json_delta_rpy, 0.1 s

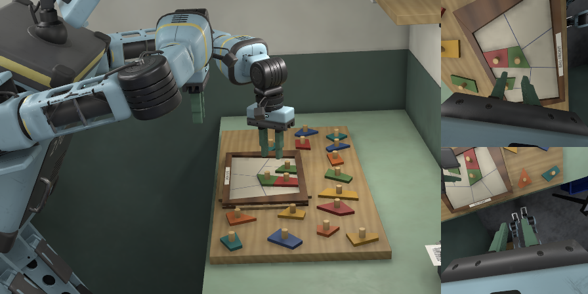R 422 19 257, 1 0 -100, 0 -100 0, 30. L 576 178 99, 1 0 -100, -89 46 -1, 31. Base. Camera 669 -1544 799, -12 92 -37, 99 11 -6

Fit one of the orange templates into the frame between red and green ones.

{"base": {"forward": 15.9, "left": 13.4, "turn_left": 0.9}}
